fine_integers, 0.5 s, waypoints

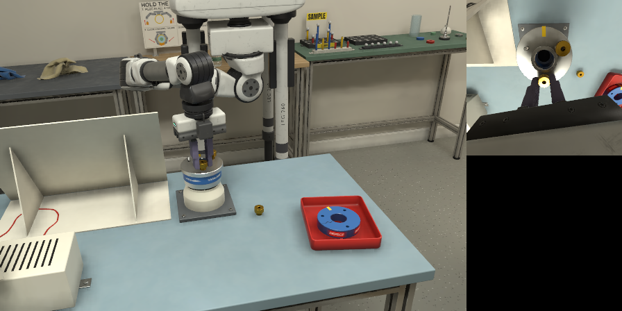R 688 -155 141, -1 0 -100, -29 96 0, 21. Base. Camera 1557 -155 588, -89 7 -45, 10 99 -4
68760,-15537,14060,4643,-31010,-9,2078,0,0,0

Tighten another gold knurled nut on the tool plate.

68763,-15491,14107,-6374,-30685,5,933,4,4,1
